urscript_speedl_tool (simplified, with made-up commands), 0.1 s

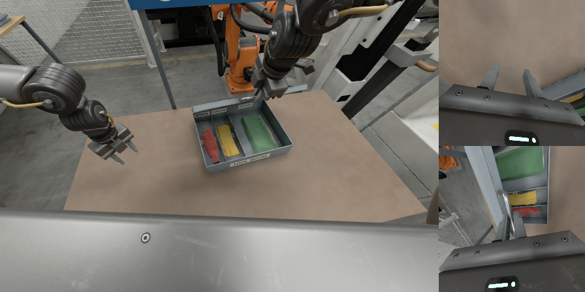R 124 327 394, -8 94 32, 26 33 -91, 10. L -341 490 266, 0 100 0, 56 0 83, 50. Base. Head 2 58. Camera 1494, 0 85 53, 100 0 0

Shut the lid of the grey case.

right: speedl(in_tool([0.000, 0.000, 0.000, 0.00, 0.00, 0.00]), a=5)
right: rq_move(239)
left: speedl(in_tool([0.000, 0.000, 0.000, 0.00, 0.00, 0.00]), a=5)
left: rq_move(139)
set_base([0.000, 0.000, 0.00])
set_head([0.00, 0.00])
